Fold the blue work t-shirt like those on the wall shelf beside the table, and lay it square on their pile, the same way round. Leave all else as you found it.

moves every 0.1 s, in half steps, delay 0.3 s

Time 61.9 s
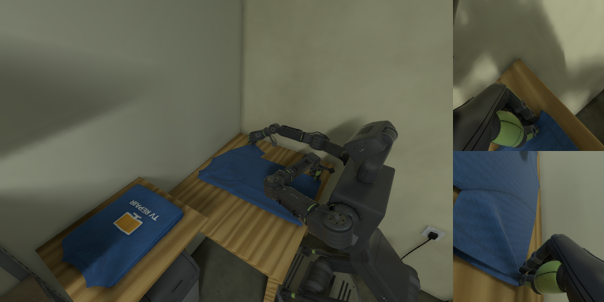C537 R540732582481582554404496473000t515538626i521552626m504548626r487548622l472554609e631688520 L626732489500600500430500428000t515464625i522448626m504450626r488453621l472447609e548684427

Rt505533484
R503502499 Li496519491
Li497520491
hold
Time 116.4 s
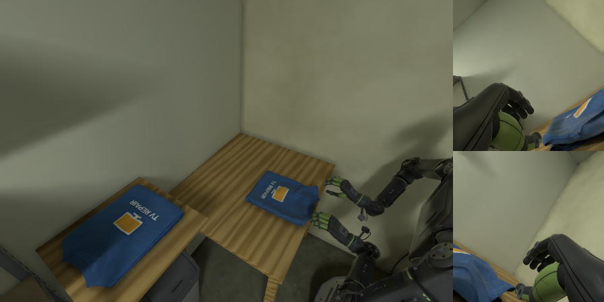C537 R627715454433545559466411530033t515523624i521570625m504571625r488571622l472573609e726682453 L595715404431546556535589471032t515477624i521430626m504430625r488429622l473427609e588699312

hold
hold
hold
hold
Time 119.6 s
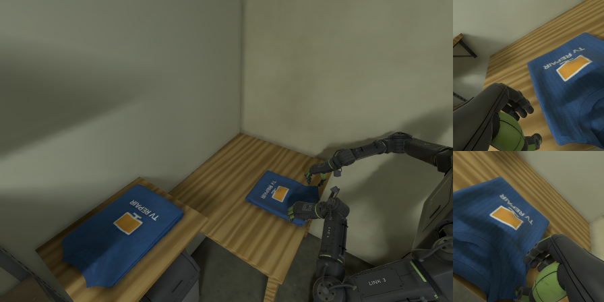C537 R611711459504600497412505547036t515521624i521572626m504573625r488573622l472575609e704655468 L576711406503598518588506452035t515478624i521429626m504428625r488428622l473426609e570677313

R501500503499466504500 L498500499497472497500e510508535
R502500501499466504500 L500500500497472497500
R504498501501466503500 L499500502497472497500
R503498503501466503500e501484504 L499500502497472497500
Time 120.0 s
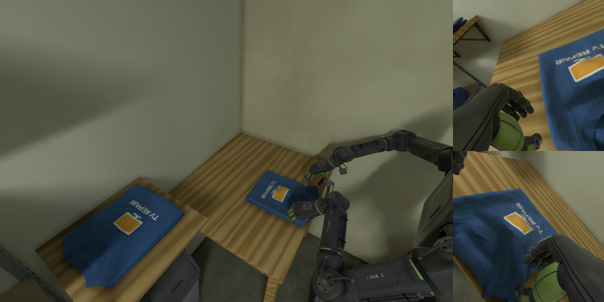C537 R611712460502600497403502522036t515521624i521572626m504573625r488573622l472575609e708653469 L575711406502599515596502472035t515478624i521429626m504428625r488428622l473426609e573680320

R503500503499466504500 L500500500497474497500
R503500503499468504500 L500502500497474497500
R503502503501468503500 L502502501497474497500e509498532
R503500503501468503500 L503500503497474497500e481468534
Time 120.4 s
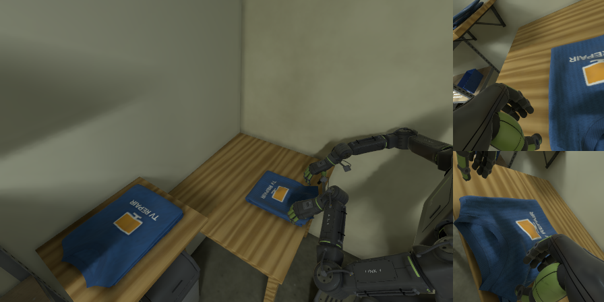C537 R611712461500600497400500496036t515521624i521572626m504573625r488573622l472575609e709650470 L575711407502599514600499493035t515478624i521429626m504428625r488428622l473426609e576682327

R503500503501468503500 L501500503497474497500e457438535
R503502503499468502500 L497502501497474497500e457432535
R503502503499470504500 L498502499497476497500e471442533
R505502504501470504500 L500500500497476497500e484454531
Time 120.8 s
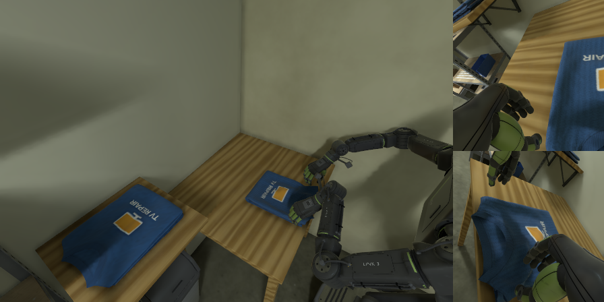C537 R612713462498600497404497473036t515521624i521572626m504573625r488573622l472575609e708650470 L575712408502599512599497513035t515478624i521429626m504428625r488428622l473426609e576680334

R505502504501470503500 L502500501497476497500e490462530
R505502504499472502500 L504502501497478495500
R505502504499474502500 L502502501497478495500
R503500503501474503500 L501502503497478497500
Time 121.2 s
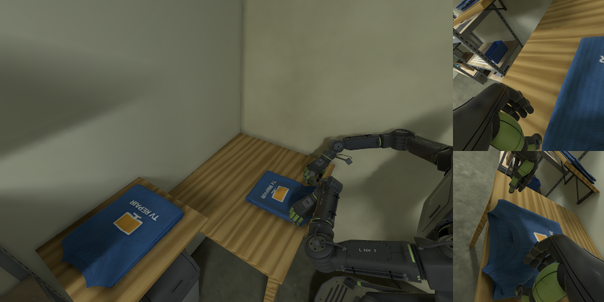C537 R612714463496600496413495451036t515521624i521572626m504573625r488573622l472575609e707652470 L575713409502600510595495532035t515478624i521429626m504428625r488428622l473426609e569668341

R505502504501474503500 L503502503497480497500
R504502506501474503500 L503502503499480497500
R505502504499476502500 L504504501499480497500
R505502504499478502500 L502504501497482497500
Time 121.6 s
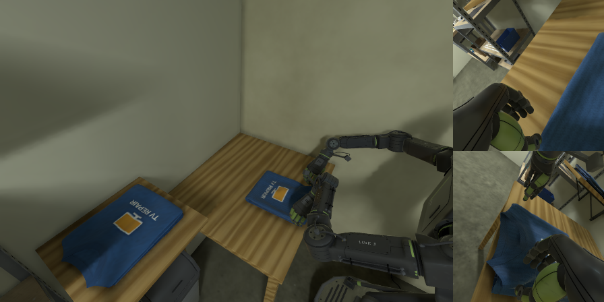C537 R613714465496600495425493435036t515521624i521572626m504573625r488573622l472575609e703654469 L575714409503600508588494548035t515478624i521429626m504428625r488428622l473426609e569663347

R503502503501478503500 L502502501497482497500
R503502503502480501500 L504502501499484497500
R502500501500488500500 L502500501500490500500
R503498499
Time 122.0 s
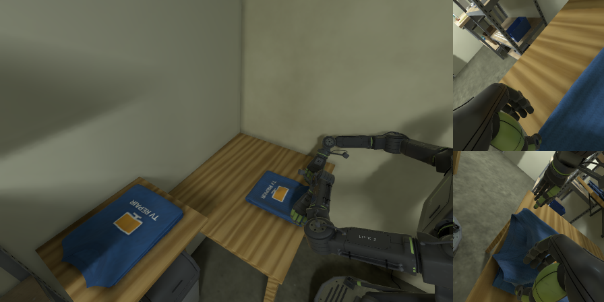C537 R614715466495600493438491422036t515521624i521572626m504573625r488573622l472575609e699655468 L576715410504600506580493560035t515478624i521429626m504428625r488428622l473426609e570660351

hold
hold
R501516496 L501516498e501494504
R499534496 L503534499e501492509
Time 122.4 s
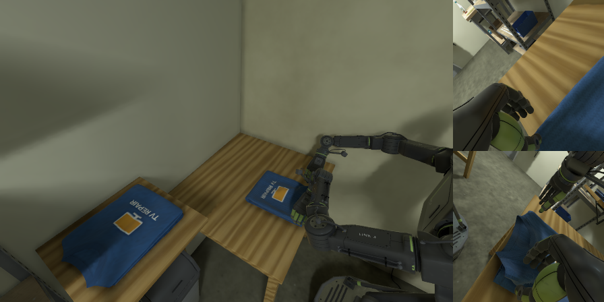C537 R614716467495600493444491418036t515521624i521572626m504573625r488573622l472575609e696656468 L576716411504600506575493565035t515478624i521429626m504428625r488428622l473426609e571659353

R499538496 L503538499e504500506
R499534497 L501534498501500498500
R499530497 L501530496
R499526496 L501528496
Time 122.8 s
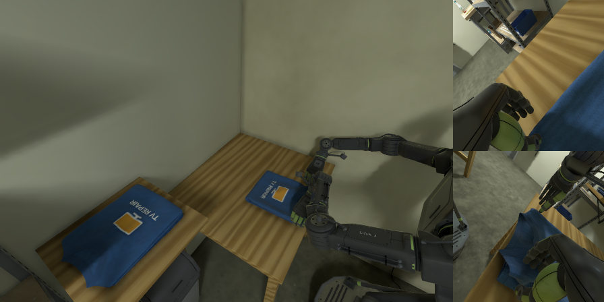C537 R614721466495600493444491418036t515521624i521572626m504573625r488573622l472575609e695657467 L577721411504600506576493565035t515478624i521429626m504428625r488428622l473426609e571658354

R501520496 L501522498
R501516496 L501516498
R501512498 L501514498
R499510497 L501510498
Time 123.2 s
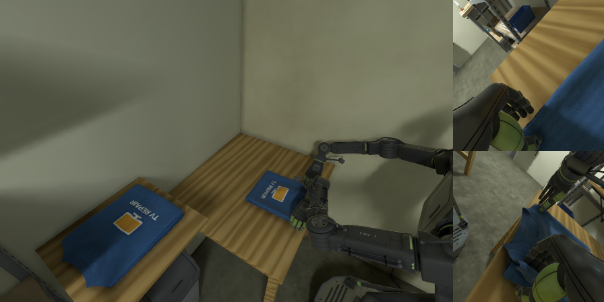C537 R614728466495600493444491418036t515521624i521572626m504573625r488573622l472575609e693661465 L577728411505600506575492565035t515478624i521429626m504428625r488428622l473426609e572661354

R499506497 L501506498
R501504498i500500499 L501504498
Re493496502
hold
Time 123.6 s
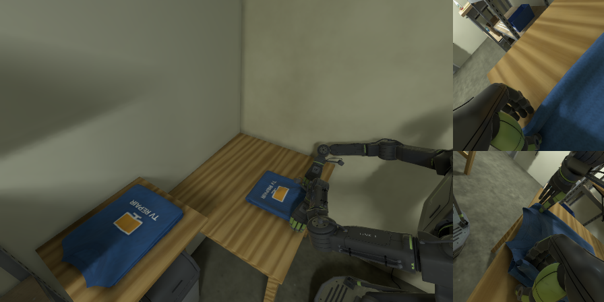C537 R614731466495600493444491418036t515521624i521572626m504572625r488573622l472575609e692662464 L577731411505600506576492565035t515478624i521429626m504428625r488428622l473426609e574662354

hold
L499500496
hold
Ri500501501
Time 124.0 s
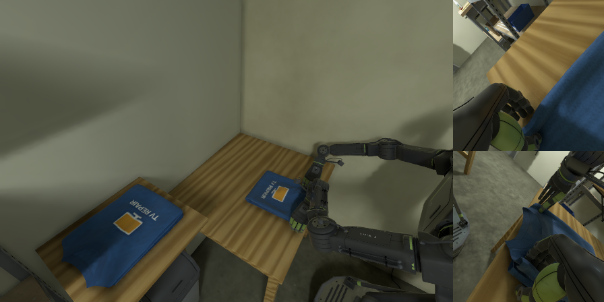C537 R614731466494600493444491418036t515521624i521572625m504572625r488573622l472575609e692662464 L577731411505600507576492565034t515478624i521429626m504428625r488428622l473426609e574663354

Rt500505500i500497501m500496501r500495500l500495500 L501500498t500496500i500506500m500505500r500505500l500504500
R499502496 L503500499
R498502493t500505500i500495500m500495500r500495500l500495500 L504500501t500496500i500506500m500505500r500505500l500505500
R498502493t500504500i500494500m500494500r500495500l500495500 L504500501t500496500i500506500m500505500r500505500l500505500
R498502493t500504500i500494500m500495500r500495500l500495500 L504500501t500496500i500506500m500505500r500505500l500505500
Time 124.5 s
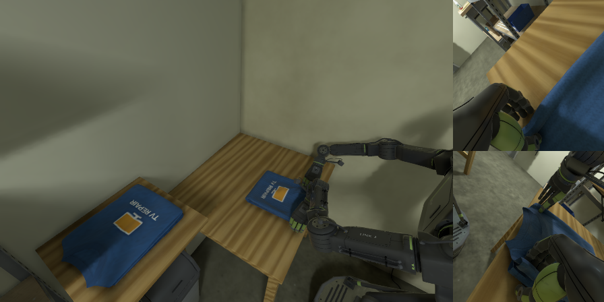C537 R614731466494600493444491418036t515521624i521572625m504572625r488573622l472575609e692662464 L577731411505600507576492565035t515478624i521429626m504428625r488428622l473426609e574663354

R498502493t500504500i500494500m500495500r500495500l500495500 L506500502t500496500i500506500m500505500r500505500l500505500
R500502494t500504500i500494500m500495500r500495500l500494500 L506500502t500496500i500506500m500505500r500505500l500506500
R500504494t500504500i500494500m500495500r500495500l500494500 L506502502t500496500i500506500m500505500r500505500l500506500
R500504494t500504500i500494500m500495500r500495500l501494500 L506502502i500507500m500505500r500505500l500506500
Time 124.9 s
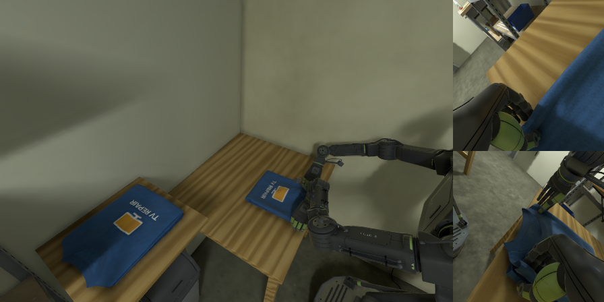C537 R613731465494600493444491418022t515528624i521565626m504565625r488565622l472567609e692662464 L578731412505600507576492565021t515473624i521438626m504436625r488436622l472433609e574663355

R498504493t500505500i500493499m500495500r500495500l501494500 L506500502t500496500i500507499m500505499r500505500l500506500
R498504493t500505500i500493499m500495500r500495500l500494500 L506500502i500508499m500505500r500505500l500506500
R500504494t500505500i500493500m499495500r500495500l500494500 L506502502t500496500i500508498m500505500r500505500l500506500
R500504494t500506500m499496501r500495500l500494500 L506502502t500496500m500505500r500505500l500506500
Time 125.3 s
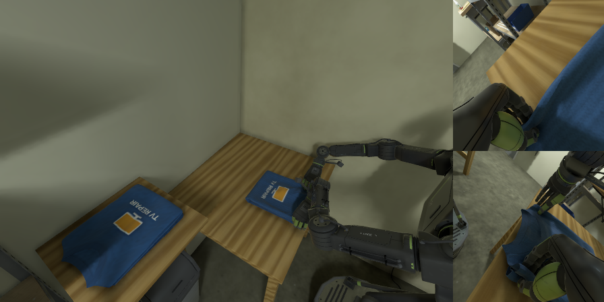C537 R612731464494600493444491418012t515532624i521559626m504560625r488559622l472560609e691662464 L579731413505600507576492565010t515468624i521444626m504442626r488442622l472440609e575663356

Rt500508499i500493498m500495500r500494500l500495500 Lt500495500m500506499r500505500l501506500
Rt500504499m500495500r500494500 Lt500499500i500502499m500506499r500505500
Ri500497499 Lt500497499i500503499m500502499
Rt502519494i499493497m500496498 Lt501485495i499509496m500504497
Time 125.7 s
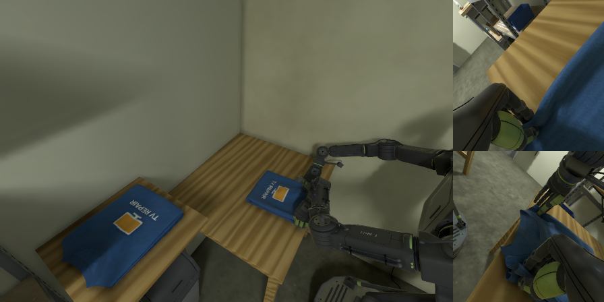C537 R612730463494600493444491418004t515534625i521552626m504554625r488553622l472552610e691662464 L580731413505600507576492565003t515466624i521449626m504447626r488448622l472447610e576663357

Rt503531489i498488495m501494496 Lt502474490i498514494m501507496
Rt504539483i498483492m501492495 Lt503467486i498519491m501509495
hold
Rt505537484
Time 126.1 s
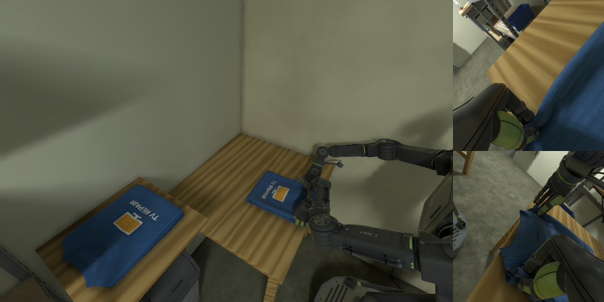C537 R611730462494600493444491418003t514532626i521549625m504552626r488548622l472549609e691662464 L580731414505600507576492565002t515466625i521450626m504449626r488452622l473451610e576663357

hold
hold
hold
R501498498 L499496497
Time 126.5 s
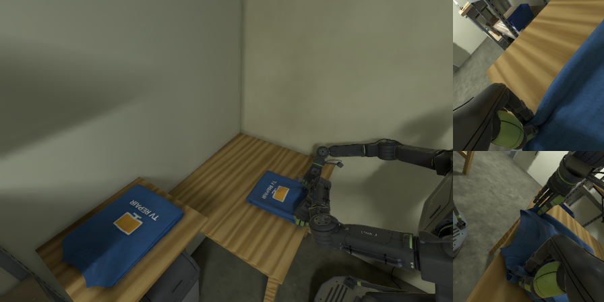C537 R612730463494600493444491418002t514536626i520551626m504553626r488548622l472549609e691662464 L580731414505600507576492565000t515464624i520448626m504449625r488453622l473451610e576663357

R501492498 L499488497
R501484498 L496482499
R498476499i499480491 L496476499e494484504
R498470499 L496470499e492480504
R498466499 L498468499
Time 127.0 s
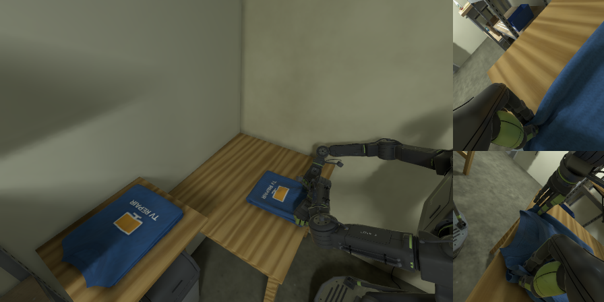C537 R611730463495600493444491418001t514536626i520552626m504553626r487548622l472549609e691662464 L580730414505600507576492565000t515463624i520448626m504449625r488453622l473451610e576663357

R498466499 L498468499
R496466499 L496468499
R496468499 L496468499e492480504
R496472499 L498472499e494478506
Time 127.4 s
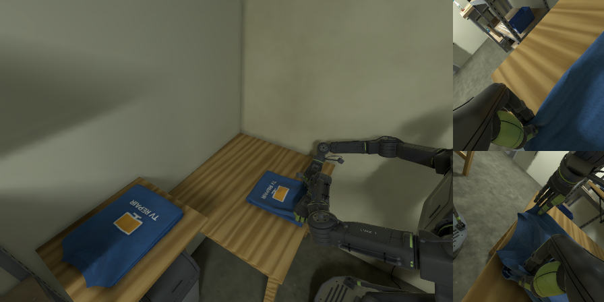C537 R611724463495600493444491418001t515536626i521552626m504553626r487548622l472549609e692659465 L579724414505600507576492565000t515463624i520448626m504449625r488453622l473451610e574659357

R498482499 L499484497e496486505
hold
L501498498
hold
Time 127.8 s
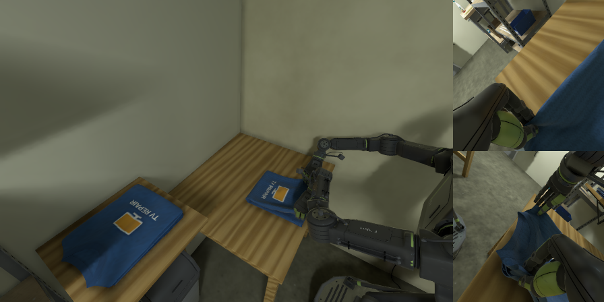C537 R610718464495600493444491418001t515536626i521552626m504553626r487548622l472549609e692657467 L578718415505600507575492565000t515463624i520448626m504449625r488453622l473451610e573656358

hold
R501498496
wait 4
R503508497 L501506496
R506520494 L506516496
R507530492 L508524494
R507532492 L506524494
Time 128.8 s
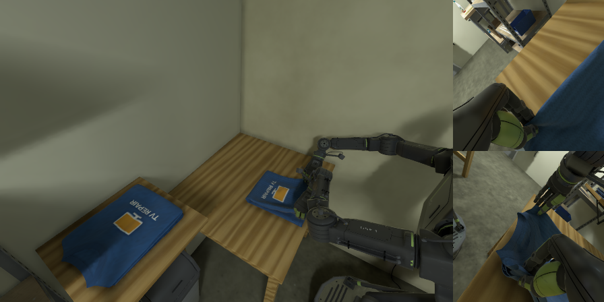C537 R610718464495600493444491418001t515536626i521552626m504553626r487548622l472549609e692657467 L578718415505600506575492565000t515463624i520448626m504449625r488453622l473451610e572655358

R506528494 L504522495
R504524495e491506495 L503520497
R501512496
hold
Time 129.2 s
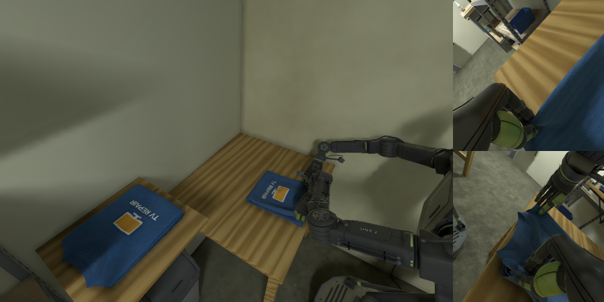C537 R611724463495600493444491418001t515536626i521552626m504553626r487548622l472549609e693660465 L579722414505600507575492565000t515463624i520448626m504449625r488453622l473451610e573658358

hold
hold
hold
L499498497t504471487i499520491l499499500
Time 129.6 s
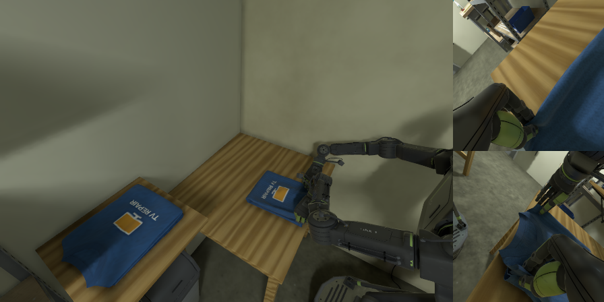C537 R612727463495600493444491418001t515536626i521552626m504553626r487548622l472549609e692660465 L580725414505600506576492565000t515463624i520448626m504449625r488453622l473451610e574659358

L497500497500498500500t502481492i500510496m500500498r499493501l498493501
L495498496t500503499i501490500m500490500r499481501l496481502
L497498497500498500500t500518500i500479500m500479500r499472500l500472500
L497498497500498500500t500523500i500475499m500481500l501480499
L497498497500498500500i500482499r501488499
L497498497500498500500t500508500m500491500r501495499l502494499
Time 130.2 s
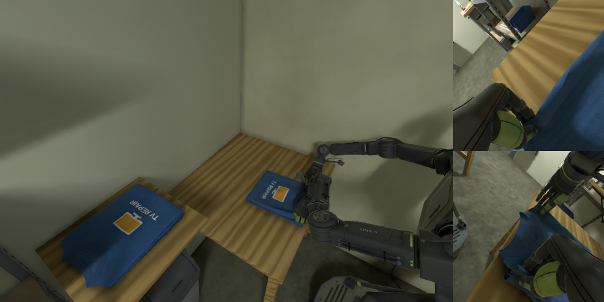C537 R612727463495600493444491418001t515536626i521552626m504553626r487548622l472549609e692660465 L579725414505600506575492566001t515463624i521447626m504446625r487446623l471444611e574659358

L497498497500498500500i500498500
L497498497500498500500
L495498496500498500500t500499500m500499500
L495498496500498500500
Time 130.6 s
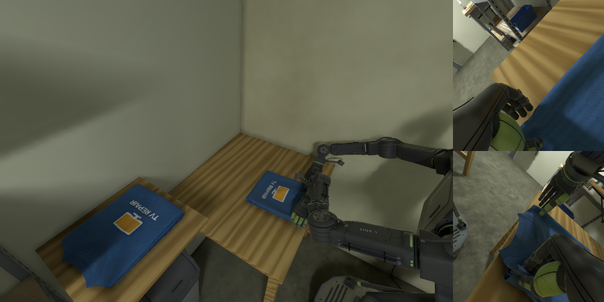C537 R612727463495600493444491418001t515536626i521552626m504553626r487548622l472549609e692660465 L578725414505600506574492567045t515484624i521423625m504426625r487424622l472424610e574659358

hold
L497498497500498500500
hold
L499504497
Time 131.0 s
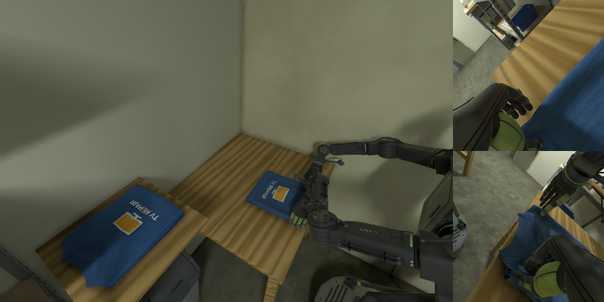C537 R612727463495600493444491418001t515536626i521552626m504553626r487548622l472549609e692660465 L577725414505600506573493568046t515484624i521423625m504423625r487423621l473420609e574659358

L499512497
L499516497
L499516497
L499512497
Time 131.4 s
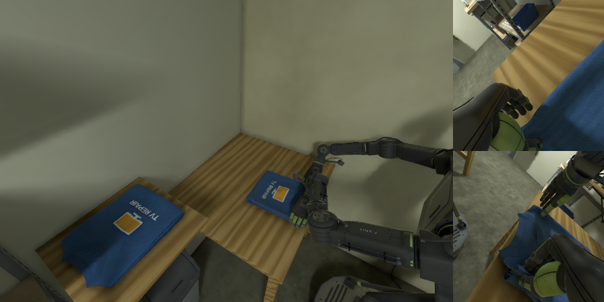C537 R612727463495600493444491418001t515536626i521552626m504553626r487548622l472549609e692660465 L577726414505600506572493569046t515484624i521423625m504423625r487422621l473420609e574659358

L501510498
L501508498
L501506498
L501504498
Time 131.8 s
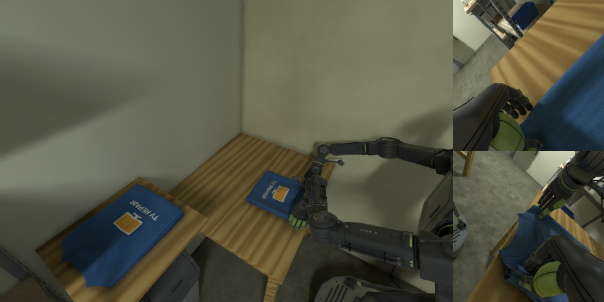C537 R612727463495600493444491418001t515536626i521552626m504553626r487548622l472549609e692660465 L576730414505600506572493569046t515484624i521423625m504423625r487422621l473420609e575661358

hold
hold
L503502499503498499500t500496500i500505500m500505500r500505500l500503500
L502502501
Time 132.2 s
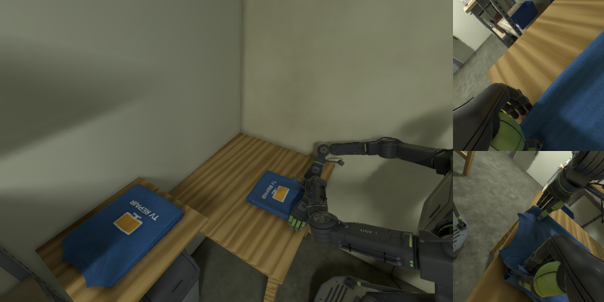C537 R612727463495600493444491418001t515536626i521552626m504553626r487548622l472549609e692660465 L576731414505600506572493569046t515483624i521423625m504423625r487422621l473420609e576661358

L504502501503500497500t500496500i500505500m500505500r500505500l500503500
L504502501505500497500t501496500i500505500m500505500r500505500l500503500
L504502499i500505500m500505500r500505500l500504500
L504500499503500499500t501497501i500505500m500505500r500505500
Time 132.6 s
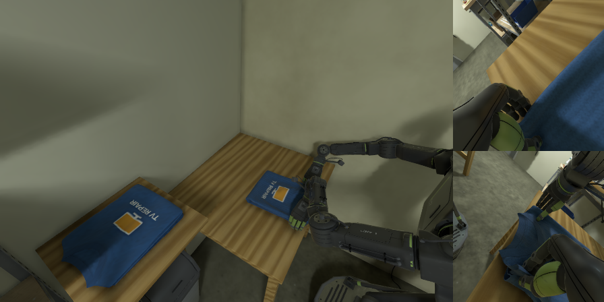C537 R612727463495600493444491418001t515536626i521552626m504553626r487548622l472549609e692660465 L577731415506600507572491569039t514481624i521427625m504427625r487427621l473423609e576662358

L504500501503500499500i500505500m500505500r500505500l500504500
L504500501503500499500t501497501i500505500m500505500r500505500l500504500
L504500501505500497500t501496500i500505500m500505500r500505500l500504500
L504502501t501496500i500506500m500505500r500505500l500505500
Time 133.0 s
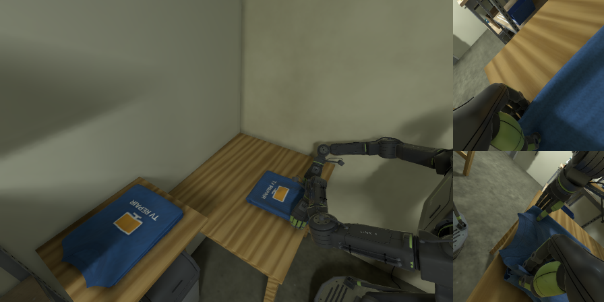C537 R612727463495600493444491418001t515536626i521552626m504553626r487548622l472549609e692660465 L578732415507599510572488569028t514476624i521432625m504433625r487433621l473427609e576662357

L504502501503500499500t500496500i500506500m500505500r500505500l500505500
L506500502503500499500t500496500i500506500m500505500r500505500l500505500
L506500502505500497500t500496500i500507500m500505500r500505500l500506500
L506502502t500495500i500507499m500506500r500505500l500506500
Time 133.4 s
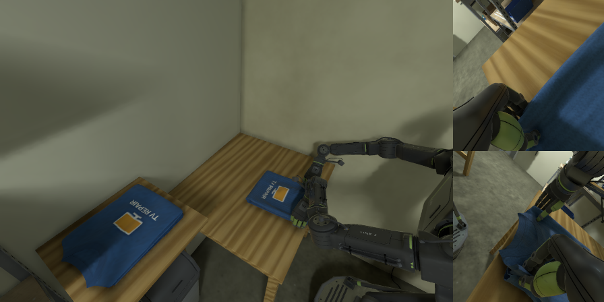C537 R612727463495600493444491418001t515536626i521552626m504553626r487548622l472549609e692660465 L579732416509599512571485568020t515472624i521437626m504438625r487438621l473431610e575662356

L504502501503500499500t500495500i500508499m500506500r500505500l500506500
R501498498 L506502502503500497500t500494500i500508499m500506500r500505500l500506500e499496502
L504502499t501493500i500508499m500507499r500505500l500506500
Lt501498499i499508498m500507499r500505500l500506500
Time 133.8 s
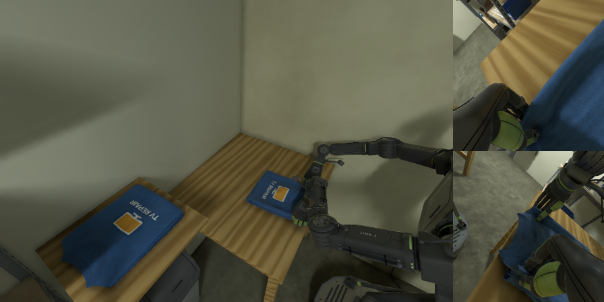C537 R612727463495600493444491418001t515536626i521552626m504553626r487548622l472549609e692660465 L580731417510598515571482568010t515468625i521444626m504444626r487445622l472439610e575663356

Lt501491498m500504498r500505500l500507500
Lt502478493i498513495m501507496
Lt504467487i498518492m501509494
Lt505465485i498520491m501510494
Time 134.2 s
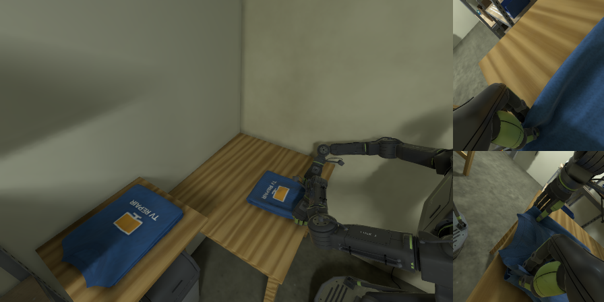C537 R612727463495600493444491418001t515536626i521552626m504553626r487548622l472549609e692660465 L580731418512598516571480568005t514468625i522448626m504448627r487451622l472447610e575662356

Li498520491
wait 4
R499492497 L501496498
R498486499 L499488497
R498482499 L499480497
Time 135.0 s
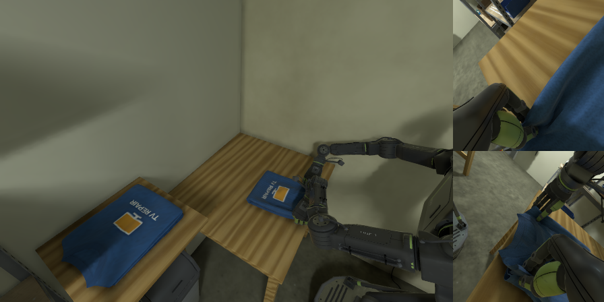C537 R612727463495600493444491418001t515536626i521552626m504553626r487548622l472549609e692660465 L580731418512598516571480568002t514465625i522448626m504448626r487453622l472451610e575662356

R498480499 L499474497
R498476499 L496468499
R498474499 L494464498
R496472499 L496462499
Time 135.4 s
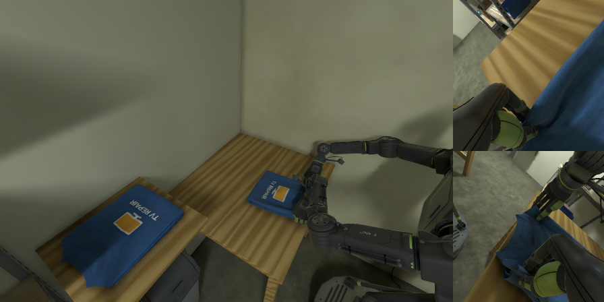C537 R611725463495600493444491418001t515536626i521552626m504553626r487548622l472549609e692659465 L580729418512598516571480568002t514465625i522448626m504448626r487453622l472451610e574661356

R496472499 L496462499
R498474499 L496464499
R498478499 L496470499
R498486499 L499482497
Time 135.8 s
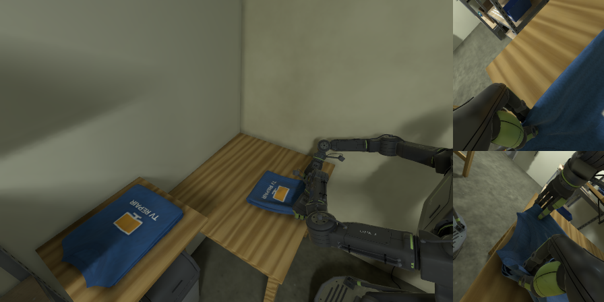C537 R611720463495600493444491418001t515536626i521552626m504553626r487548622l472549609e693657466 L579721418512598516571480568002t514465625i522448626m504448626r487453622l472451610e572658356

hold
hold
hold
hold
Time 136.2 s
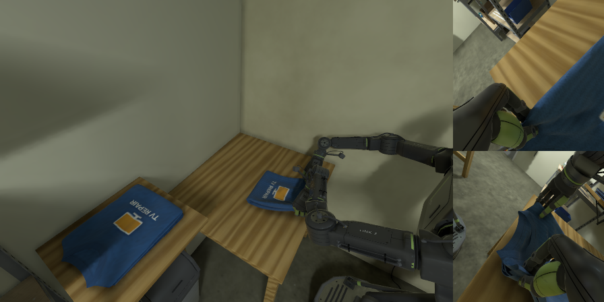C537 R610716464495600493444491418001t515536626i521552626m504553626r487548622l472549609e693656467 L578716418512598516571480568002t514465625i522448626m504448626r487453622l472451610e571656356

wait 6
R497484497 L496484499
R494472498 L494472500e493480502
R492464499 L492466499e492476504
R492464499 L492464499e491468503
R492462499 L492462499499500504500e492462506
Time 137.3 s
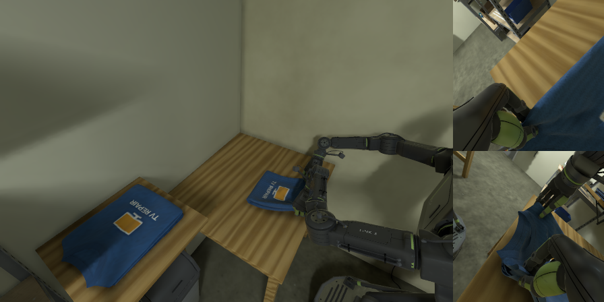C537 R610716464495600493444491418001t515536626i521552626m504553626r487548622l472549609e692656467 L578716418512598516571480568002t514465625i522448626m504448626r487453622l472451610e571655356

R492462499 L492462499498500506500e494456511
R490460499 L492462499498500506500e496452513
R489458501 L491458501498500508500e498448514
R490458499 L492458499498500508500e499452510
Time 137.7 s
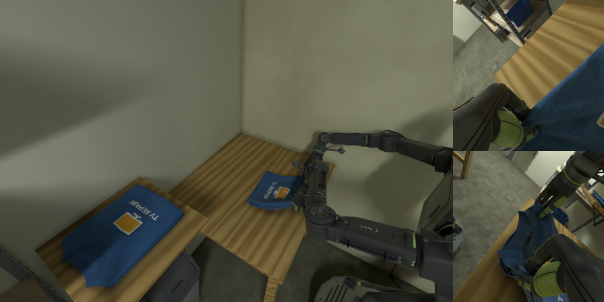C537 R608709465495600493444491418001t515536626i521552626m504553626r488548622l472549609e691652468 L576709419511598516571481568002t514465625i522448626m504448626r487453622l472451610e569648357

R489456501 L490456499498498508500e503452516
R489454501 L489454501498498508500e505450512
R487454500 L489454503497500510500e506448513
R488452498500502500500e486492498 L484452503497502510500e507446511
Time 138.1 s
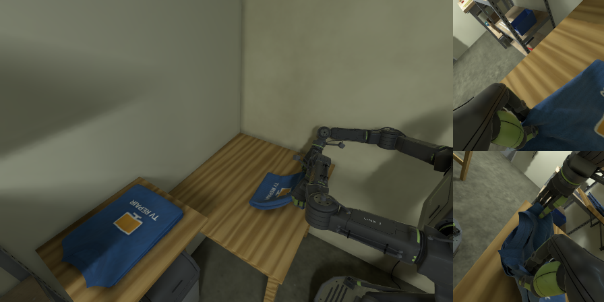C537 R605700465495600493444491418001t515536626i521552626m504553626r488548622l472549609e689649469 L574700420505599514572486568002t514465625i522448626m504448626r487453622l472451610e568638359

R494454494500506500500e494478504 L482454503497506510500e506458506
R496448494502510501500 L481448506497510510500e507462504
R496448494500512500500 L479450508497512510500e509458505
R496450492500514500500 L476450509499512510500e510454503
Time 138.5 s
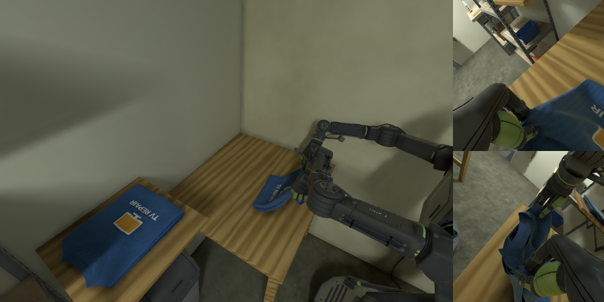C537 R603692466495600493444491418001t515536626i521552626m504553626r488548622l472549609e687645469 L571692421499599512572492569002t514465625i522448626m504448626r487453622l472451610e569626361

R494446492500514500500 L475446511499512510500e510460503
R495448490497514501500 L475448511499514510500e508466501
R495446490495516503500 L474446510499516510500
R497444489492516504500 L473446512499516510500
